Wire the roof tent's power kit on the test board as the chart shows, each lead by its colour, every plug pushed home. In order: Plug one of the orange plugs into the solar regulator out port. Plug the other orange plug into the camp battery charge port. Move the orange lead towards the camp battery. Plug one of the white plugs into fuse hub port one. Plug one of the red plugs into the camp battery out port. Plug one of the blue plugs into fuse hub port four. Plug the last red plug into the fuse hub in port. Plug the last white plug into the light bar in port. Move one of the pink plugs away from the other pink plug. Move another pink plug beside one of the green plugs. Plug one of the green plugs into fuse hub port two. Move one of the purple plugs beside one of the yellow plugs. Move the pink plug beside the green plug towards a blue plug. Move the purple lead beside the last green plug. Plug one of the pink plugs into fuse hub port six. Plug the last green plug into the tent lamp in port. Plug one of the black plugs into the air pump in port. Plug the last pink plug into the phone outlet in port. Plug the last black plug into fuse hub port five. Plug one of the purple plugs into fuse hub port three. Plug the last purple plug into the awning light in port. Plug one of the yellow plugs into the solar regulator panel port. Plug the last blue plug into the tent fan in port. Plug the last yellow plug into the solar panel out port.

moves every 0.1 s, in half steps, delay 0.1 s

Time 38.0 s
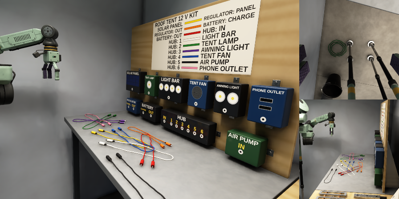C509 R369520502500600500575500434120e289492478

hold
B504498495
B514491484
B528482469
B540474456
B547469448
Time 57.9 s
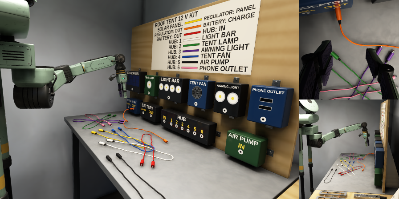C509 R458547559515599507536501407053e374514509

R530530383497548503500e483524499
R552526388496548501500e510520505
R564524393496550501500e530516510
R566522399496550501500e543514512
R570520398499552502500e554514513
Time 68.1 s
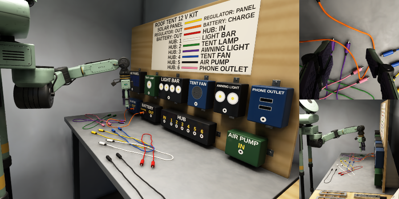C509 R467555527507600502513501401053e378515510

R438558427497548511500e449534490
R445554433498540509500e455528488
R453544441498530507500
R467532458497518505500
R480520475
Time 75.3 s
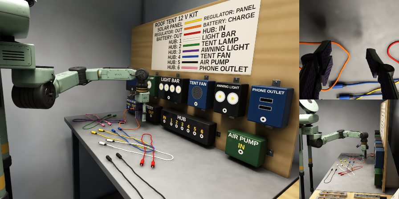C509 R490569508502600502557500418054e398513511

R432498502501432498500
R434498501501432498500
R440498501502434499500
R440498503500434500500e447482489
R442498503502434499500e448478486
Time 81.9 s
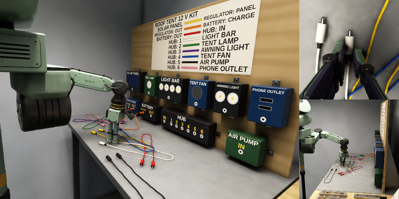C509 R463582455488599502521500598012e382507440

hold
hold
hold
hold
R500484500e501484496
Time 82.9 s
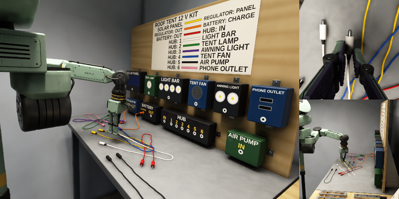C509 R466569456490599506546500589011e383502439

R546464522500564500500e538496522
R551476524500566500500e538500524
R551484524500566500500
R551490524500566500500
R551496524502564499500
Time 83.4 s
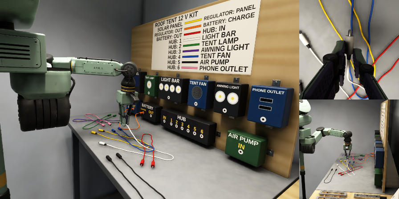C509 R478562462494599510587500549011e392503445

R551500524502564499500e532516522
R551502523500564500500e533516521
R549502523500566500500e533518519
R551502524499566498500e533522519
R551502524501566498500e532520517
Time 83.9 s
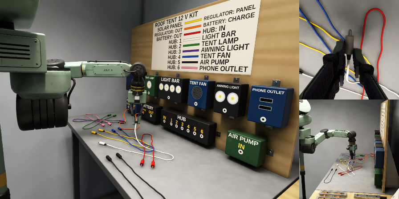C509 R491562469501599511600500492011e401508451

R551504524502564499500e534518517
R554506526502566499500e541518517
R556508527500564500500e541522517
R559510528500564500500e549518517
R560514532502562499500e548520515
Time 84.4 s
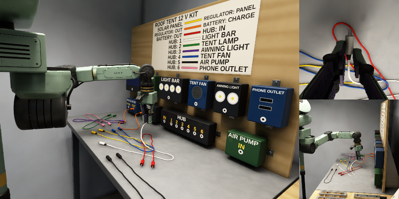C509 R506564476507599509579500439011e413513456

R565518537501558498500e556520514
R566522539501540498500
R561526538502520499500
R544522529
R529516521
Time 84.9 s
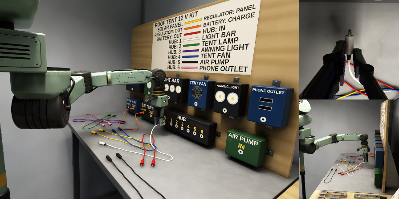C509 R520569484510599506557500418011e425517458

R512506511
hold
hold
hold
R508498506
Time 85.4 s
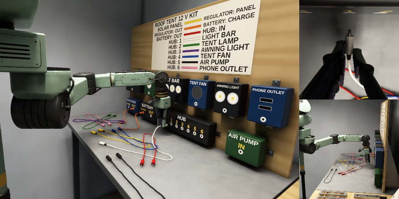C509 R522571486510599507558500418011e429519459

R514498512
R517500514
R516500512
R515500508
R513500509
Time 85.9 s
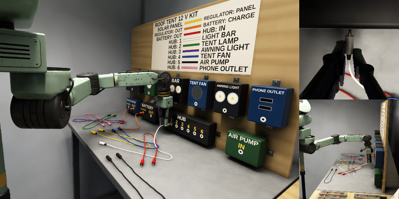C509 R526570489510599507558500418011e434519459

R513500509501502498500
R512500507
R512500507503500495500e502494499
R515500508505500494500
R515500508504500493500
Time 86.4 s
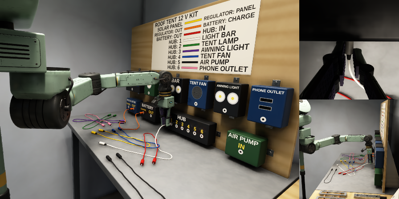C509 R528571490511599508557500418011e435519459

R515498508
hold
hold
R504498501501500498500
R500500500500500500512
R499500498
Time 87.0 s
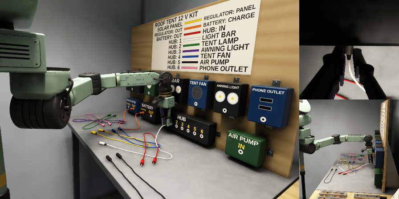C509 R529571491512599508558500418011e436519459

hold
hold
R498498501
R490486495501500498500
R479472485503502497530
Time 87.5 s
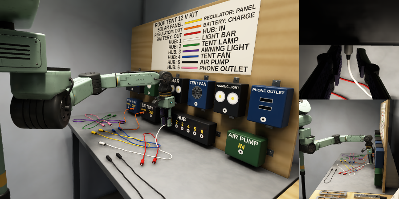C509 R529571490512599508557500418023e435519459

R453466468501508498500
R433466451500518500500e421486492
R432478441498534501500e420494490
R443488434498552501500e435502490
R457500432499562502500e450514492
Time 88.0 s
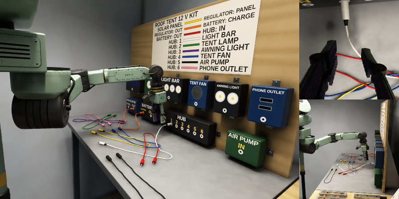C509 R516563481515599508546500411043e420516458

R467504431499566502500e460514493
R478506433499564502500e478514496
R482506434499566502500e480518497
R486506438499566502500e489516499
R486508439499566502500e494516500
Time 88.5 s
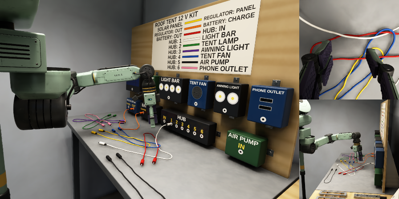C509 R508564462515599499486501401053e410520456

R488508439499566502500e496518501
R490508438498564501500e502516501
R491506440499562502500
R489508441501564502500
R490508438500564500500
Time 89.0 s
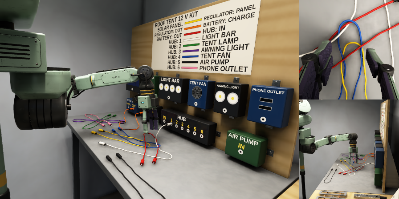C509 R505566448511599492438500421053e410524456

R489508436500564500500e509514503
R489508436501564502500e516506506
R489508434501564502500e518506505
R488510431501562502500e523512506
R487510427500560500500e525512505
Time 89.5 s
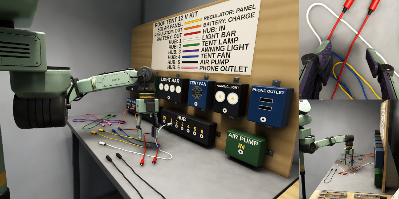C509 R502568432504599488405500468053e413527457

R488508433500550500500e525508505
R489506441500540500500e525504505
R493504454500524500500
R495504468498512501500
R497502484
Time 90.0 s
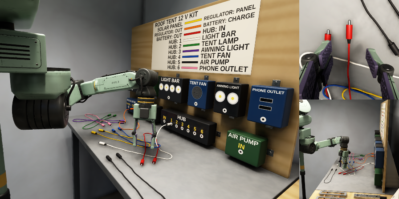C509 R499570415499599488400500509053e420529458

hold
hold
hold
R502512499500500500470
R502524499
R502538499500498500500
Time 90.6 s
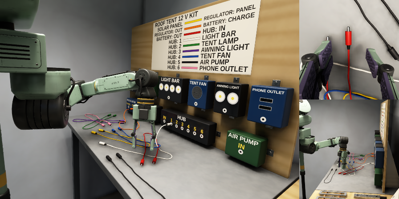C509 R499571413499599487401500510051e420531458

R500544500
R500544500
R502536499e495512497
R500524500
R500514500502500499476
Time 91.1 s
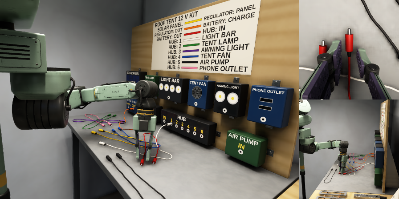C509 R500581413499599487400500509023e419535458

hold
hold
hold
hold
R500502500
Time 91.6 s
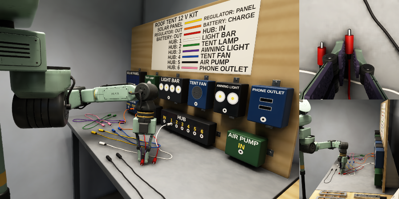C509 R500582413499599488400500509012e419535458

hold
hold
hold
hold
R498484501
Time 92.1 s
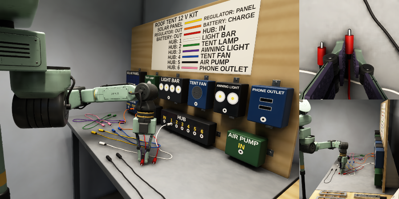C509 R500583413499599488400500509011e419535458

R498464501500496500500
R499432504500486500500
R498408513500472500500e496446501
R495398531498460501500e482434495
R490400549498452501500e456404484
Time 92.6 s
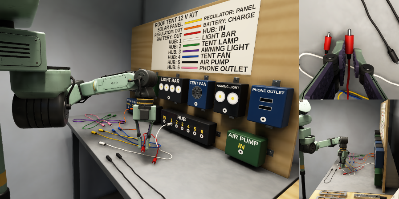C509 R499567415501599488400501496011e418529458

R486420567498450501500e448416478
R483434582500446500500e445442477
R482452593500444500500e450470479
R480466596500444500500e454478480
R481478597501442502500e461480482
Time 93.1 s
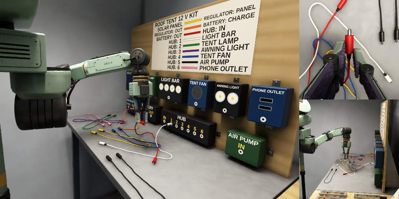C509 R495550435506599489413500451011e406513454

R480490596501444502500e466488485
R479498598502442499500e471492486
R480504596502442499500e476494488
R480506596502442499500e483492491
R480510596501442502500e488494493
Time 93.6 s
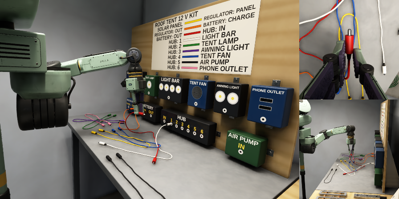C509 R490548459511599493448500415011e398510450

R481514597502442501500e492494494
R482514595502442499500e497496497
R482516595502444499500e502500501
R483518597502444499500e507500504
R485524598502446499500e517504509
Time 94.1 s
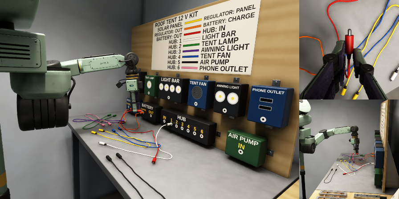C509 R485551484512599499497499400011e396509449

R488530600502446501500e524504512
R492536598502448501500e532512516
R499544602502448499500e542530523
R516550597502454499500e558534527
R534554592502458499500e575528528
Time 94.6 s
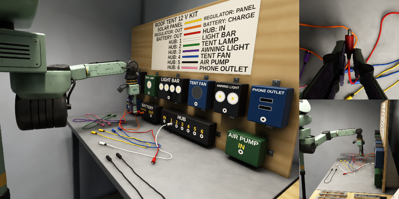C509 R483560510511599504544499410011e404512453

R549550575502474501500e585522525
R553538551502490501500e574518516
R545526532
R530518518502500499500
R515508508
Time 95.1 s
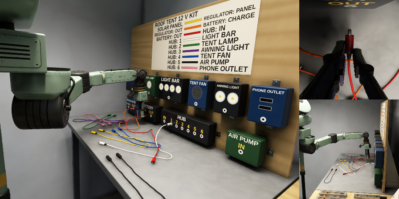C509 R493570526510599506558500418011e423518458

hold
R502500499
hold
R502500501
R507500504
R515500508
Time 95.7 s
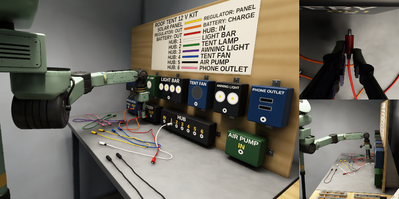C509 R495571526510599507557500418011e425518458

R520500511
R518500511
R514500511
R513498509
R512500507502500499500
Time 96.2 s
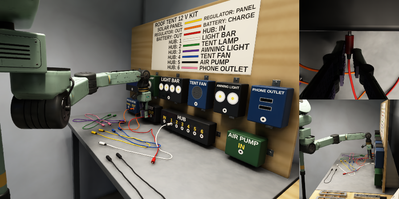C509 R499571529510599506557500418011e432519459

R514500506503500497500
R515500508505500494500
R517500508
R515500508505502494500
R515500508
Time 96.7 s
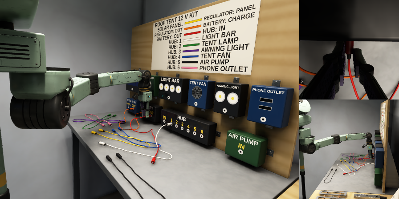C509 R500571530511599508558500418011e433519459

hold
R512498505503500495500
hold
hold
R504500501501500498500
R502500499500500500512
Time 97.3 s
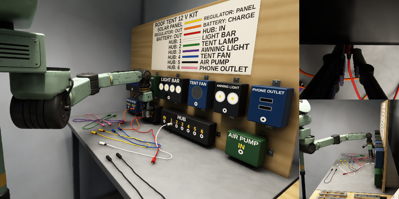C509 R501571530512599508557500418011e433519459

R499500498
hold
R500502500
hold
hold
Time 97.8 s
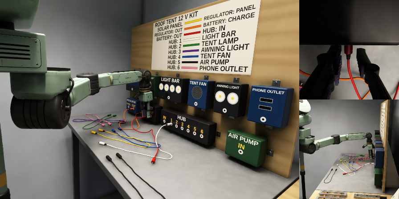C509 R501571530512599508557500418023e433520459

R498498499
R492486494501500498500
R481474487503500497500e460484497
R456466471501494498500e429476492
R434466455500486500530e403472483
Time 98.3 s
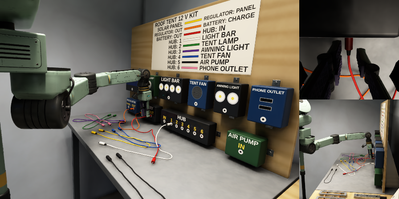C509 R498568528513599510558500418023e425517458

R428478448498468501500
R436490448498450501500
R446500451498440501500
R453504454496438501500e443482477
R455506455496438501500
